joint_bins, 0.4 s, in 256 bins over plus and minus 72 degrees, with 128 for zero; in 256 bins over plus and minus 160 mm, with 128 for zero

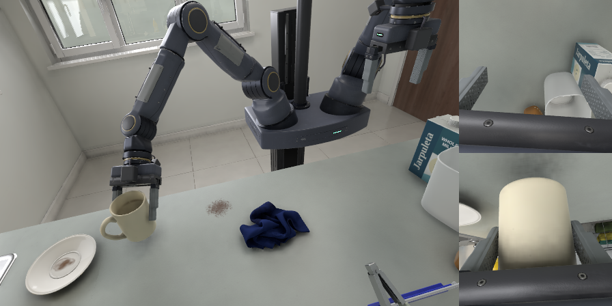R joints 53 28 -6 86 68 28 -104, 473 -649 83, 74 -18 -65, 24 97 0, 78. L joints -39 33 -1 69 -15 90 40, 446 -12 279, 0 0 -100, 0 100 0, 110. Torso joints 496. Camera 903 -453 497, -82 10 -56, 20 97 -12

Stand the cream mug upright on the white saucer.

123 143 114 98 116 128 163 158 128 128 128 128 128 128 128 255 128
